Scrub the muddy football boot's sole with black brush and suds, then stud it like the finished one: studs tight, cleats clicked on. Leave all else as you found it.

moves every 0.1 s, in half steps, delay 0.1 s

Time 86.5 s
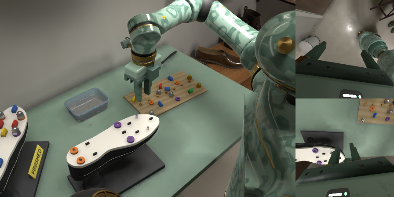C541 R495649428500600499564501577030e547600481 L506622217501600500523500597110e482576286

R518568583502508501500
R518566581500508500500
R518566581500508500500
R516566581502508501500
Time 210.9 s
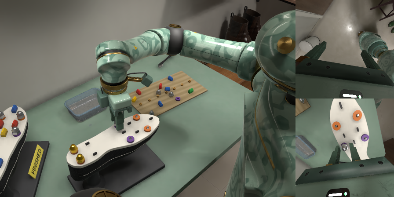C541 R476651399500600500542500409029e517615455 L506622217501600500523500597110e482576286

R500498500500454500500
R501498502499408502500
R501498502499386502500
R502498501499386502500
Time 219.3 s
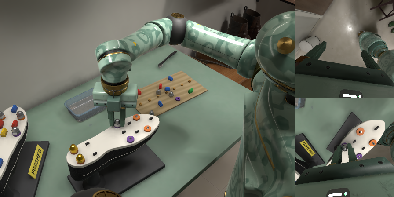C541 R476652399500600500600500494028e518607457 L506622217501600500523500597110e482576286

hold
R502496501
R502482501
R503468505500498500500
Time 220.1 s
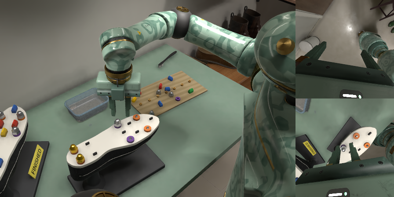C541 R481645408500600500600500500028e526603466 L506622217501600500523500597110e482576286

R554510593502476501500
R554524593502476499500
R553538590501476498500
R550548585500478500500
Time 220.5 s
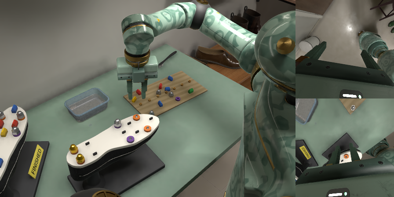C541 R493648427500600500599500517028e544605480 L506622217501600500523500597110e482576286

R550554585500476500500
R549554583502476501500
R549552583502478501500
R549552583500478500500
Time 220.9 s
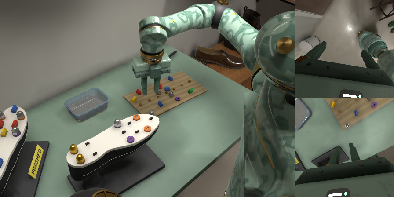C541 R503659445500600500594500534028e564609487 L506622218501600500523500597110e482576286

R551552583500478500500
R551554583502478501500
R549552583502476501500
R547552582502476501500
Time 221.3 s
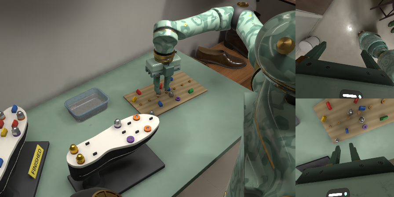C541 R514671462500600500587501549028e583612489 L506622218501600500523500597110e482576286

R543554579502480501500
R538556568500482500500
R526548544500488500500
R513536520
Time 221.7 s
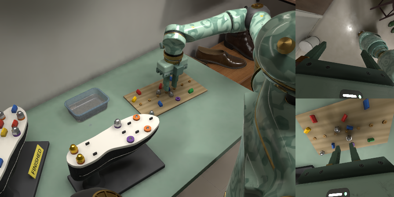C541 R523682478500600499579500561028e592612488 L506622218501600500523500597110e482576286

R505520505502498501500
hold
R500500500
hold
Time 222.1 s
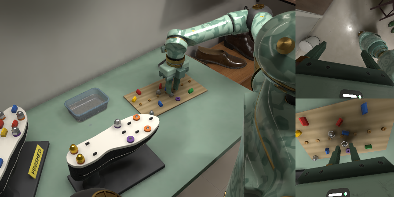C541 R524686479500600500578500563028e592612488 L506622217501600500523500597110e482576286

hold
hold
R500510500
R498522501
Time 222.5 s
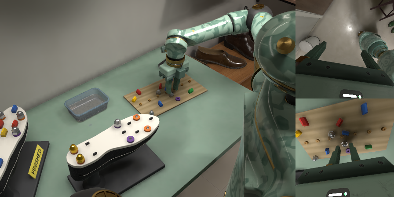C541 R523686479500600500578500562028e592612488 L506622217501600500523500597110e482576286

R499528502500502500500
R500524500
R502514501
R500504500
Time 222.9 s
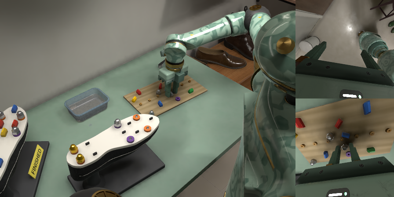C541 R523692479500600500579500562028e591613488 L506622218501600500523500597110e482576286

hold
R500500500500500500472
hold
hold
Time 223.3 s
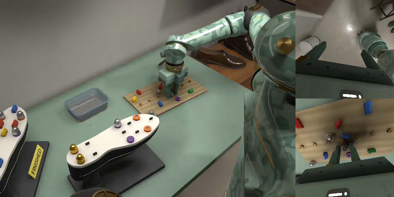C541 R523692479500600500579500562017e590613488 L506622217501600500523500597110e482576286

hold
hold
hold
R500482500
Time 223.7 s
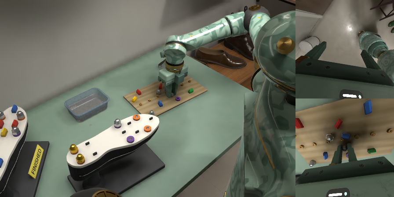C541 R523692479500600500579500562017e590613488 L506622217501600500523500597110e482576286

R499464496500498500500
R493444478500490500500
R486432457500482500500
R475430436500474500500
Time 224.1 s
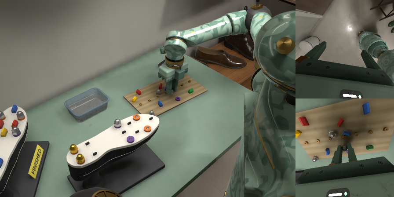C541 R522684476500600500576500565017e591612488 L506622218501600500523500597110e482576286

R469436420501468498500
R467440413501466498500
R467440413498466499500e432490501
R469440413498466499500
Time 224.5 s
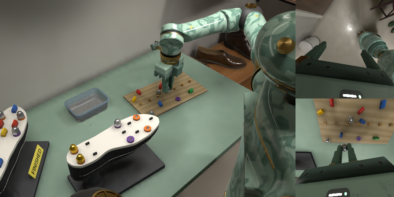C541 R515670460500600501559499581017e579611489 L506622217501600500523500597110e482576286

R467440413500466500500
R467442413500464500500
R467440413498464499500
R469440413498466499500
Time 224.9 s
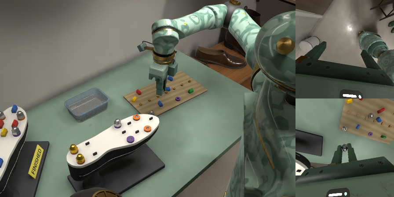C541 R508658442500600501536499593017e561607486 L506622217501600500523500597110e482576286

R467442413498466499500
R465450410498466499500
R464460408499466502500
R464476402499466502500
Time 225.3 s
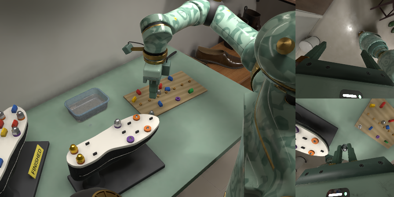C541 R501646423501600500512500599017e541601478 L506622218501600500523500597110e482576286

R462490399498466501500
R461498397498466499500
R460500399500466500500
R464502402499466502500
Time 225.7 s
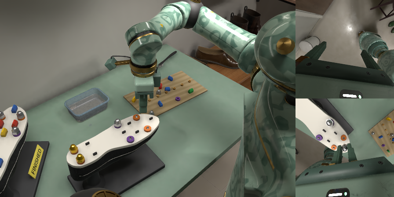C541 R492644402501600501487500599017e523598462 L506622218501600500523500597110e482576286

R467508413498470501500
R476518440498480501500
R487524470498490501500
R496518491
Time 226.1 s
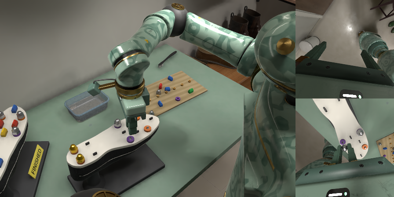C541 R486646386500600500469500595017e515599451 L506622217501600500523500597110e482576286

hold
hold
hold
R501502502
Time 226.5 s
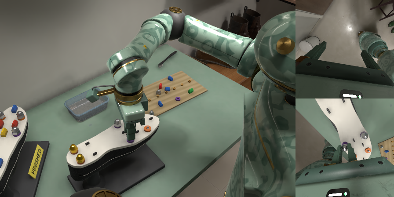C541 R486648386500600500469500595017e515600451 L506622217501600500523500597110e482576286

R501508502
R502510501
R502510501
R502508501
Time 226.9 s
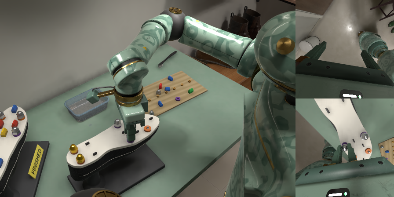C541 R486650386500600500469500595017e515601452 L506622217501600500523500597110e482576286

hold
hold
R500500500500546500500
R499500502500592500500
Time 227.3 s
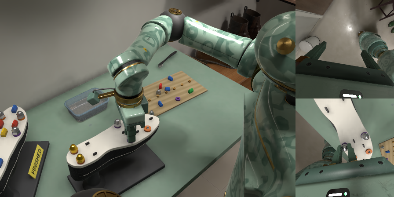C541 R486650386500600500471500596017e515602452 L506622217501600500523500597110e482576286

R499500502501614498500
R501500502501616498500
R502500501501616498500
R502500501501614498500
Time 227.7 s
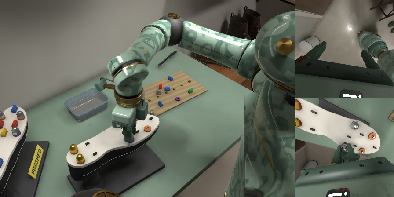C541 R486650386500600500550500587017e514607451 L506622217501600500523500597110e482576286

R502500501501614498500
R502500501501614498500
R502500501501614498500
R502500501501614498500
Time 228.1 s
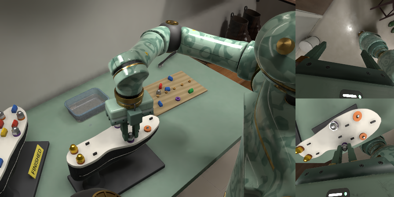C541 R486650386500600500598500521017e514612450 L506622217501600500523500597110e482576286

R502500501501614498500
R500500500501614498500
R500500500501614498500
R500500500500608500500
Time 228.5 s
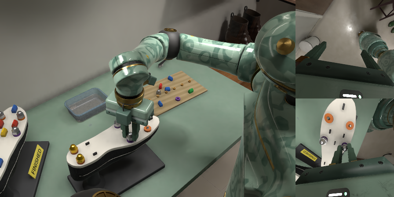C541 R486650386500600501581500442017e513618449 L506622217501600500523500597110e482576286

R500500500498582499500
R500500500498548499512
R500500500500522500500
R502500501
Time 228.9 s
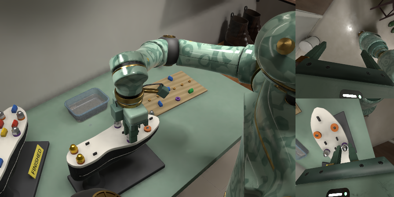C541 R486651386500600500542500409029e513621448 L506622217501600500523500597110e482576286

hold
hold
hold
R501498498500454500500
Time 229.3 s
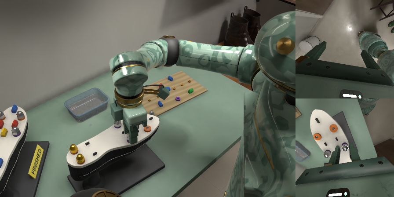C541 R486651386500600500541500409029e513621448 L506622217501600500523500597110e482576286

R501498498499408502500
R501498498499388502500
R502498501500386500500
R502498501500386500500
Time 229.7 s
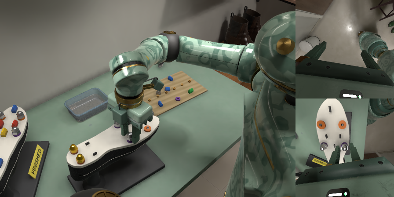C541 R486651386500600500587500451029e513615449 L506622217501600500523500597110e482576286

R500500500499384502500
R500500500499384502500
R502498501500386500500
R502498501500386500500
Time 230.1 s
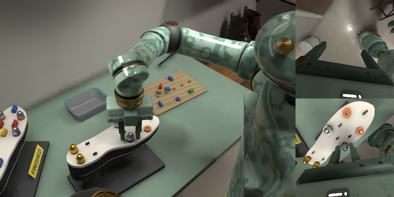C541 R486651386500600500595500532029e514608451 L506622217501600500523500597110e482576286

R502498501500386500500
R500498500499386502500
R500498500498386501500
R502500501498386501500
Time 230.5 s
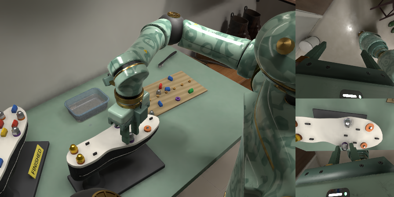C541 R486650386500600500540500592029e515602452 L506622217501600500523500597110e482576286

R502500501500386500500
R500498500499386502500
R500498500499386502500
R502500501499386502500
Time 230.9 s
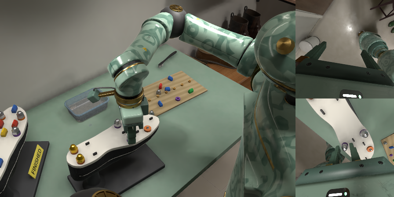C541 R486650386500600500459500591029e516596452 L506622217501600500523500597110e482576286

R502500501500386500500e502486499
R500498500500386500500
R500498500499386502500
R502498501499386502500
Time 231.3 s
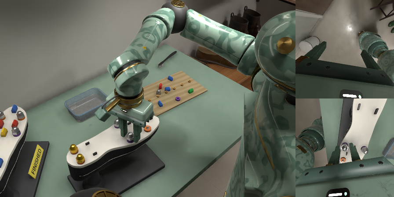C541 R486650386500600500405500531029e516593451 L506622217501600500523500597110e482576286

R502498501499386502500
R500500500500386500500
R500500500500386500500
R500498500500388500500
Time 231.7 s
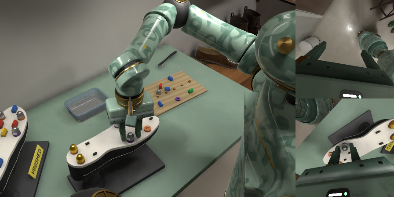C541 R486651386500600500413500451029e517589451 L506622217501600500523500597110e482576286

R502498501500406500470
R502498501500480500500
R502500501500564500500
R502500501500608500500
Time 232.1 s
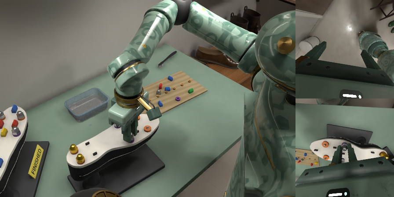C541 R486650386500600500437500422017e517588450 L506622217501600500523500597110e482576286

R502500501500616500500
R502500501501614498500e495526505
R502500499501614498500
R501500498500616500500
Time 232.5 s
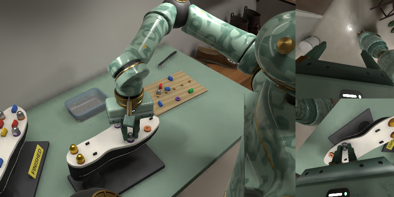C541 R486650386500600500400500494017e516592451 L506622217501600500523500597110e482576286

R501500498500614500500
R501500498500614500500
R500500500500614500500
R500500500500614500500
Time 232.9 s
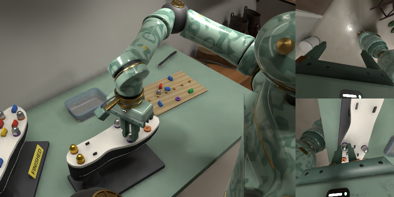C541 R486650386500600500429500570017e516596451 L506622218501600500523500597110e482576286

R500500500500614500500
R500500500500616500500
R500500500500614500500
R500500500501614498500
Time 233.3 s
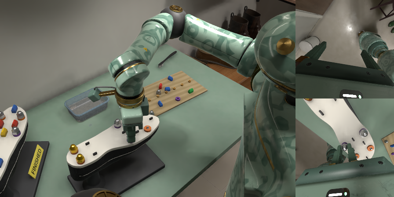C541 R486650386500600500504500600017e515601452 L506622217501600500523500597110e482576286

R500500500501614498500
R500500500500614500500e496534499
R500500500500616500500
R500500500500614500500
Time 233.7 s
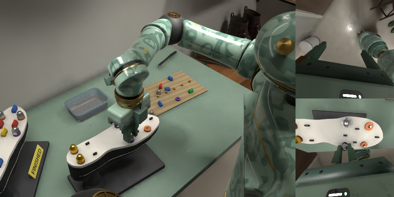C541 R486651386500600500576500564017e514607451 L506622217501600500523500597110e482576286

R500500500500614500500
R500500500501614498500
R502500501499614498500
R502500501498614499500
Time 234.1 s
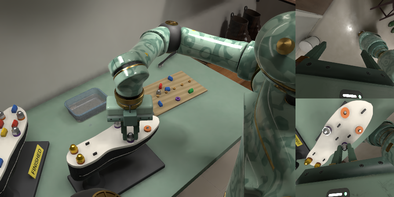C541 R486651386500600500599500486017e513612450 L506622217501600500523500597110e482576286

R502500501501612498500
R502500501501596498500
R502500501500574500512
R502500501500542500500
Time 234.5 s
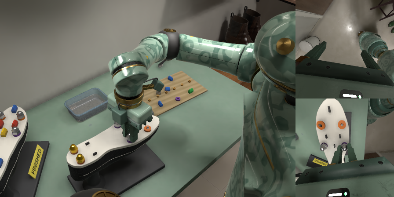C541 R486651386500600500564500423017e513617449 L506622217501600500523500597110e482576286

hold
hold
hold
hold
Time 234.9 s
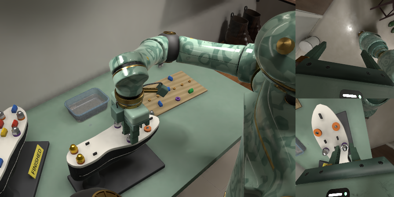C541 R486651386500600500554500416029e513618449 L506622217501600500523500597110e482576286

R502498501500454500500
R500498500500408500500e501482504
R500498500499386502500
R500498500499386502500
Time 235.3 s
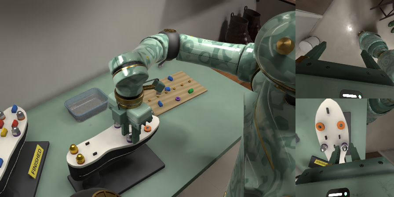C541 R486651386500600500584500446029e513615450 L506622217501600500523500597110e482576286

R502498501500386500500
R502498501500386500500
R500500500499384502500
R502500501499386502500
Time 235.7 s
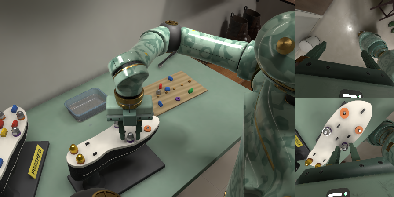C541 R486651386500600500597500526029e514608451 L506622217501600500523500597110e482576286

R502498501500386500500
R500498500500386500500
R501498498499386502500
R501498498499386502500
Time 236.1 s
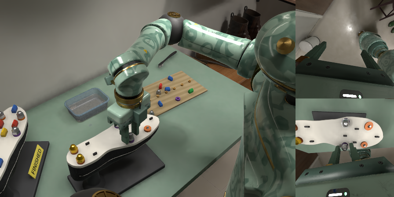C541 R486651386500600500546500589029e515602451 L506622217501600500523500597110e482576286

R502500501500386500500
R502500501500386500500
R500498500498386501500e504484501
R500498500498386501500
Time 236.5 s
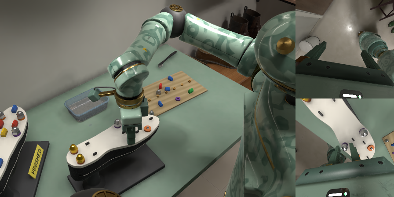C541 R486651386500600500465500594029e515597451 L506622217501600500523500597110e482576286

R502500501500384500500
R502500501500384500500
R500498500499386502500
R500498500499386502500
